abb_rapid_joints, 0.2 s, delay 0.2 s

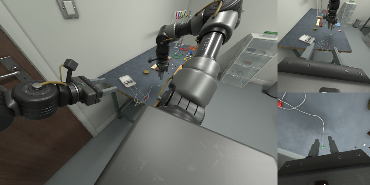R joints 17 122 -42 107 -64 20 58, 235 -683 94, -5 -6 -100, 62 -79 1, 30. L joints 104 -3 -90 107 -20 -7 -81, 352 -277 251, -10 -92 -38, -97 17 -15, 60. Torso joints 558. Camera 90 -72 498, 35 -63 -69, -87 -48 0
T_ROB_R: MoveAbsJ [17.3,122.2,-41.8,107.3,-63.9,20.1,57.6], vmax, fine, tool0;
T_ROB_R: g_MoveTo 30.2;
T_ROB_L: MoveAbsJ [104.4,-2.7,-90.4,106.6,-20.2,-7.1,-81.5], vmax, fine, tool0;
T_ROB_L: g_MoveTo 60.3;
Set_torso [557.9];

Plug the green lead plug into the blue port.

T_ROB_R: MoveAbsJ [31.3,124.0,-66.8,104.1,-54.8,20.4,52.2], vmax, fine, tool0;
T_ROB_L: MoveAbsJ [104.5,-2.6,-90.4,106.7,-20.2,-7.2,-81.4], vmax, fine, tool0;
